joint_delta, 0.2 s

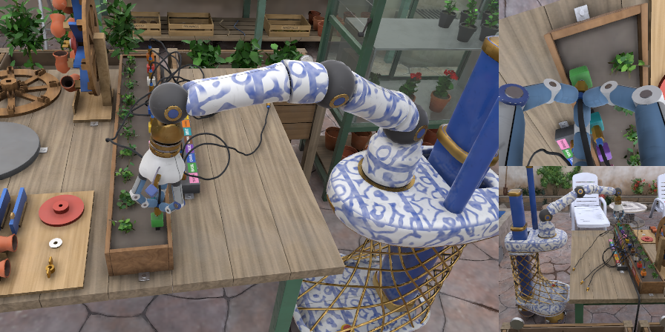R joints -21 54 -23 46 19 75 51, 694 135 143, 13 2 -99, 68 -73 8, 6, tips 0 -13 134, 8 6 132, -8 5 131. Torso joints 491. Base. Camera 700 808 805, -22 -75 -63, -97 21 9

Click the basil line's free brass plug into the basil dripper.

R500502502505502494499494t500511492i490493492m509494493 B500500500
